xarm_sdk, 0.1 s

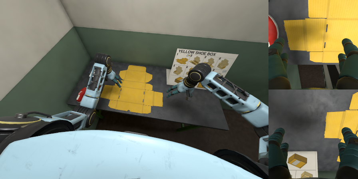R 425 -231 161, 0 0 -100, 0 100 0, 112, tips 19 -66 131, 19 66 131, -19 66 131, -19 -66 131. L 469 239 126, 0 0 -100, 0 -100 0, 112, tips 19 66 131, 19 -66 131, -19 -66 131, -19 66 131. Base. Camera 120 10 688, 49 8 -87, 16 -99 0
right.set_servo_cartesian([424.7, -231.2, 160.9, 179.9, -0.1, -179.9])
right.set_gripper_position(850)
right.move_thumb(18.6, -65.8, 131.2)
right.move_index(18.6, 65.7, 131.2)
right.move_middle(-18.6, 65.7, 131.2)
right.move_ring(-18.6, -65.7, 131.2)
left.set_servo_cartesian([469.2, 239.3, 126.1, -180.0, 0.1, 0.0])
left.set_gripper_position(850)
left.move_thumb(18.6, 66.1, 131.0)
left.move_index(18.6, -66.1, 131.0)
left.move_middle(-18.6, -66.1, 131.0)
left.move_ring(-18.6, 66.2, 131.0)
base.move(0.0, 0.0, 0.0)

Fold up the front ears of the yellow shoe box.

right.set_servo_cartesian([423.6, -227.9, 160.2, 179.7, -0.2, -179.9])
right.set_gripper_position(805)
right.move_thumb(18.6, -57.8, 131.2)
right.move_index(18.6, 57.7, 131.2)
right.move_middle(-18.6, 57.7, 131.2)
right.move_ring(-18.6, -57.7, 131.2)
left.set_servo_cartesian([467.1, 239.3, 126.7, -180.4, 0.1, -3.2])
left.set_gripper_position(798)
left.move_thumb(18.6, 57.6, 131.0)
left.move_index(18.6, -57.6, 131.0)
left.move_middle(-18.6, -57.6, 131.0)
left.move_ring(-18.6, 57.6, 131.0)
base.move(0.1, 0.0, 0.0)
